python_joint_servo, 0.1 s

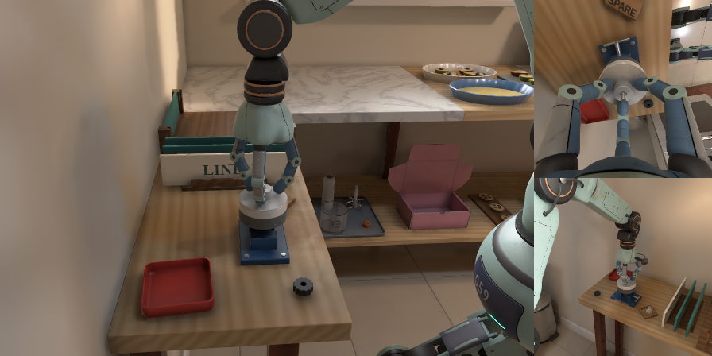R joints 6 13 101 1 55 -144, 453 -44 110, 0 0 -100, -74 67 0, 35, tips 0 -25 146, 23 13 146, -22 12 147. Torso joints 155. Base. Camera 501 572 456, -8 -88 -47, -100 8 1
arm.servo_j([0.096, 0.222, 1.763, 0.021, 0.958, -2.509])
arm.gripper.move(0.035)
arm.move_thumb(0.000, -0.025, 0.146)
arm.move_index(0.023, 0.013, 0.146)
arm.move_middle(-0.022, 0.012, 0.147)
torso.move(0.155)
base.move(0.000, 0.000, 0.000)

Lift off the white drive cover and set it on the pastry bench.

arm.gripper.move(0.026)
arm.move_thumb(0.000, -0.020, 0.146)
arm.move_index(0.019, 0.010, 0.146)
arm.move_middle(-0.017, 0.010, 0.147)
